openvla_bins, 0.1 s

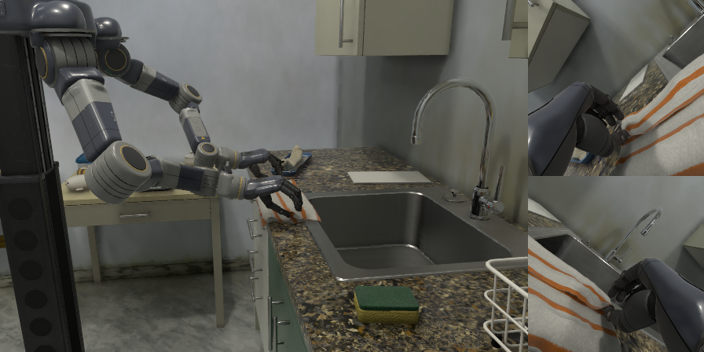R 72 86 1130, 65 72 22, 75 -65 -8, 15, tips 15 31 124, 21 61 125, 4 61 125, -13 63 122, -29 65 110. L 35 3 1417, 61 64 48, -75 65 8, 15, tips 15 -32 124, 22 -63 126, 3 -62 126, -13 -63 122, -29 -66 110. Base. Camera 1334, -1 -96 -27

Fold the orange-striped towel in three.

128 128 128 128 128 128 82 128 130 128 128 126 129 128 128 128 128 128 128 128 129 128 128 128 128 128 128 128 83 128 127 128 128 131 128 128 128 128 128 124 128 129 126 128 128 128 128
